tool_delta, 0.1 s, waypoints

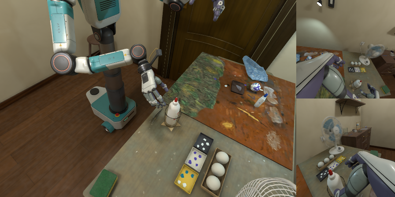R 86 480 448, 70 70 -18, -25 0 -97, 77, tips 15 2 122, 21 93 122, 4 94 123, -12 93 120, -28 93 103. L 229 186 655, -50 63 -59, -86 -27 44, 93, tips 15 10 122, 21 -103 119, 4 -105 123, -13 -106 119, -28 -102 98. Camera 603, 2 74 67, 100 -3 0

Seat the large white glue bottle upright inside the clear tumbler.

R500505472499500501499t500500500i500500500m500500500r500500500l500499500 L500500500
